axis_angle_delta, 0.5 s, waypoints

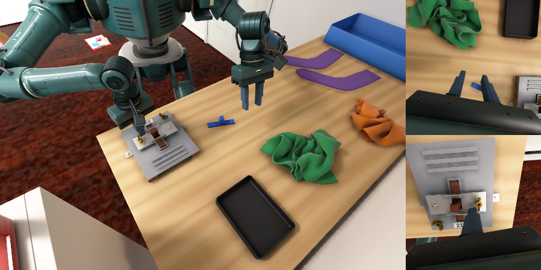R 414 -89 61, 2 0 -100, 48 -88 1, 0. L 447 257 127, 34 5 -94, 17 -99 0, 36. Base. Camera 817 -14 539, -57 18 -80, 28 96 2

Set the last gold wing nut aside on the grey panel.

right position: 1.4 -0.7 1.6; rotation: -0.03 0.55 -0.84 0.7; gripper: 3.0
left position: 0.0 0.0 0.0
base: 0.0 0.0 0.0
